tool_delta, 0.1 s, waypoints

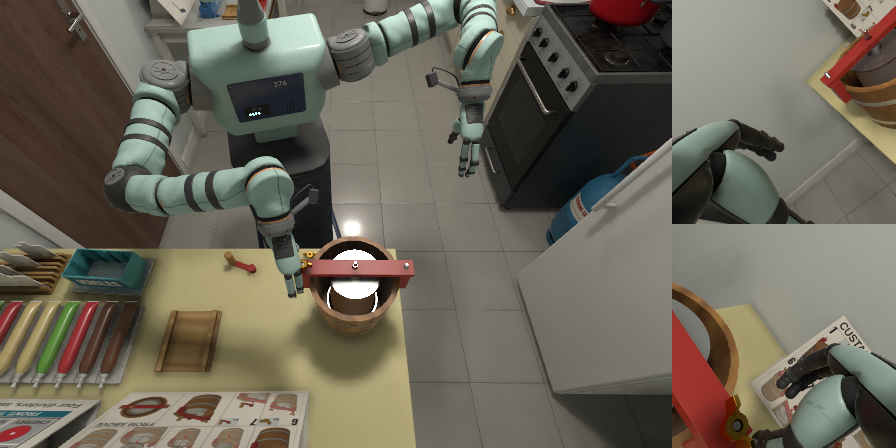R -91 594 255, 0 100 0, 20 0 -98, 43, tips 12 14 104, 18 69 105, 4 70 106. L 259 513 500, 0 100 -1, -8 1 100, 81, tips 13 10 103, 18 -89 104, 3 -90 105. Base. Camera 1608, -1 84 54, 100 2 0

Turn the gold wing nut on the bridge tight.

R505493500500501496504t499495500i500500500 L500500500500500500500 B500499500
